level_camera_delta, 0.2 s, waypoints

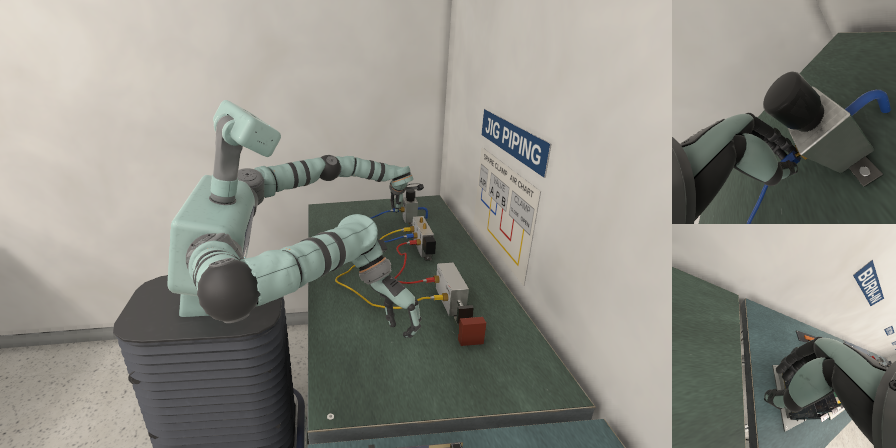R 101 567 670, 0 100 0, 75 0 -66, 25, tips 13 20 105, 17 58 105, 3 58 105. L 212 727 1587, -1 100 0, 15 0 -99, 8, tips 9 -28 103, 19 -47 106, 4 -51 105. Base. Camera 781, -2 44 90, 100 5 0

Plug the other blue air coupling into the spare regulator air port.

R501501500500500500499t500500500i500500500m500500501 L504500498500500500492t508471486i496520491m500511494 B500500500
